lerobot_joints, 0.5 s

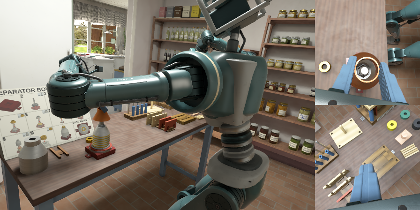R joints 133 75 -99 131 -96 103 79, 387 -345 366, 50 -28 -82, -49 -87 0, 0. L joints 70 70 -66 102 -62 85 -70, 412 260 205, -12 -56 -82, -98 19 1, 36. Torso joints 350. Base. Camera -257 727 470, 61 -74 -28, -75 -65 10
{"right_j1.pos": 132.7, "right_j2.pos": 75.2, "right_j3.pos": -98.9, "right_j4.pos": 131.1, "right_j5.pos": -95.7, "right_j6.pos": 102.9, "right_j7.pos": 79.2, "right_grip.pos": 0, "left_j1.pos": 70.5, "left_j2.pos": 69.6, "left_j3.pos": -66.2, "left_j4.pos": 102.4, "left_j5.pos": -62.5, "left_j6.pos": 84.6, "left_j7.pos": -69.5, "left_grip.pos": 33, "t1.pos": 349.9, "forward.pos": 0.0, "left.pos": 0.0, "turn_left.pos": 0.0}

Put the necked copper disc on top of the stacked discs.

{"right_j1.pos": 132.7, "right_j2.pos": 75.2, "right_j3.pos": -98.9, "right_j4.pos": 131.1, "right_j5.pos": -95.7, "right_j6.pos": 102.9, "right_j7.pos": 79.2, "right_grip.pos": 3, "left_j1.pos": 66.1, "left_j2.pos": 69.8, "left_j3.pos": -67.6, "left_j4.pos": 102.4, "left_j5.pos": -64.8, "left_j6.pos": 80.0, "left_j7.pos": -72.7, "left_grip.pos": 28, "t1.pos": 350.0, "forward.pos": 0.1, "left.pos": 0.0, "turn_left.pos": 0.0}
